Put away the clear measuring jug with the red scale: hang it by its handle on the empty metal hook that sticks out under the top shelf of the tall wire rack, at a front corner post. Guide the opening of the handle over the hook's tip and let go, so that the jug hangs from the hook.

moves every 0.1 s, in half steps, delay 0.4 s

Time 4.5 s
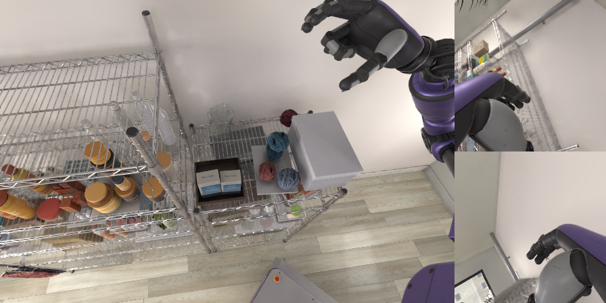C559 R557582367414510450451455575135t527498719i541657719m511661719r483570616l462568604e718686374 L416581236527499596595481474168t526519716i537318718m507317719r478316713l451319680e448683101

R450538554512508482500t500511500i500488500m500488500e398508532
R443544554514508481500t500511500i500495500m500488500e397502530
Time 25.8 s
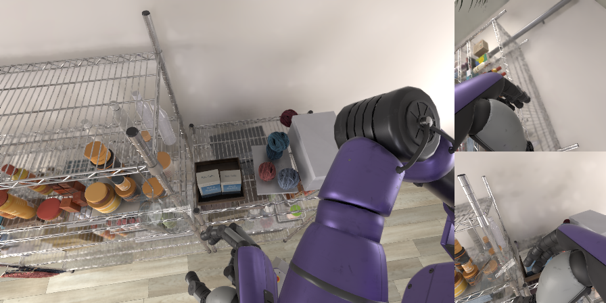C559 R482654264432567531540499591072t526533718i542631719m511631719r483571616l463569604e571576302 L416581236527499596594481473168t526519716i537318718m507317719r478316713l451319680e448683101

done
